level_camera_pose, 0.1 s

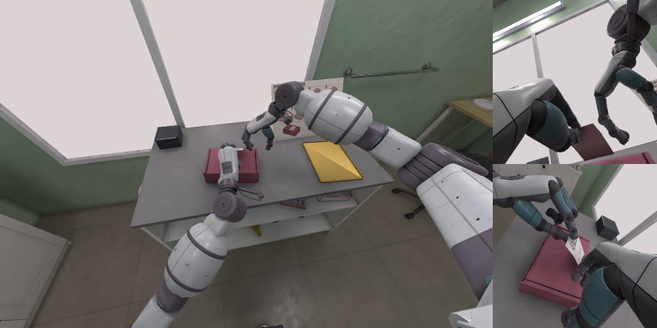R 57 500 543, 12 99 -2, -98 12 17, 57, tips 22 19 153, 30 97 154, 5 96 154. L -56 469 485, 0 46 89, 23 87 -44, 0, tips 21 -48 153, 25 -66 155, 9 -54 85. Base. Head -8 49. Camera 634, 0 75 66, 100 0 0
R514625386512599498402512517057t500500500i500500500m500500500 L486617371500546589523587456000t500500500i500500500m500500500 B500500500 E500500

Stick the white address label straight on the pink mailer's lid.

R507626387512599498402512517057 L486621371499544590522587457000t500498500i500504499
